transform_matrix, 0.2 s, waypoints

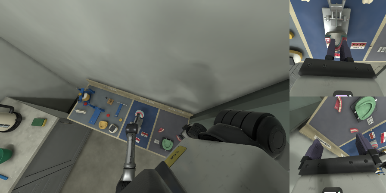R 20 -260 223, 0 0 -100, 0 100 0, 94. L 292 -14 77, 7 -16 -99, -93 -36 -1, 17. Base. Camera 202 -36 961, 27 -23 -94, -65 -76 0
right matrix: -1.000 -0.001 0.000 0.020 -0.001 1.000 0.000 -0.260 0.000 0.000 -1.000 0.223; gripper: 0.094
left matrix: 0.355 -0.932 0.069 0.292 -0.919 -0.361 -0.155 -0.014 0.170 -0.008 -0.985 0.077; gripper: 0.017
base: 0.000 0.000 0.000

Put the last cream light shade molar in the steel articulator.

left matrix: -0.009 -1.000 0.000 0.265 -0.984 0.009 -0.175 -0.022 0.175 -0.002 -0.984 0.077
